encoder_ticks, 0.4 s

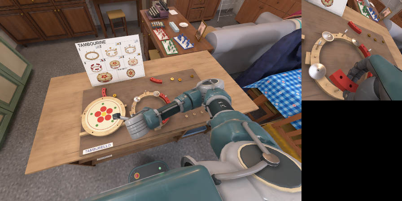R joints 59 31 -100 131 26 -116 131, 359 -59 100, 0 -1 -100, 82 -57 0, 18, tips 15 29 124, 23 62 125, 6 62 126, -10 43 56, -22 42 51. Torso joints 773. Base. Camera 121 -21 680, 52 -14 -84, -27 -96 0
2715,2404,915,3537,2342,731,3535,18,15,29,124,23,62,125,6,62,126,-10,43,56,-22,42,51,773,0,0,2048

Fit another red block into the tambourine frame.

2728,2391,900,3530,2363,736,3560,4,17,51,117,22,52,122,6,50,121,-11,43,55,-21,42,51,772,0,0,2048
